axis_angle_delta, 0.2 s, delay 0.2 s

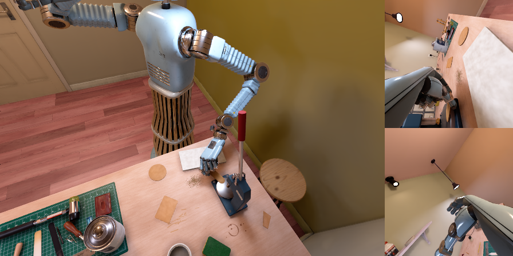R 419 49 703, 21 97 -9, 97 -19 17, 108, tips 16 23 126, 25 155 127, 7 155 127, -11 156 122, -28 156 103. L 250 477 50, 7 54 -84, -99 13 0, 7, tips 18 -67 127, 16 -111 128, 7 -69 79, -10 -65 58, -22 -63 51. Camera 619 589 837, -52 -34 -79, -61 79 6

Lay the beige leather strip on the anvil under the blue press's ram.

right position: 0.0 0.0 0.0
left position: 0.1 0.7 0.0; rotation: 0.84 0.07 0.54 0.2; gripper: 0.0; thumb: -0.1 -0.6 -0.1; index: 0.1 0.9 -0.1; middle: 0.0 0.0 -0.3; ring: 0.0 0.0 0.0; little: 0.1 0.0 0.0
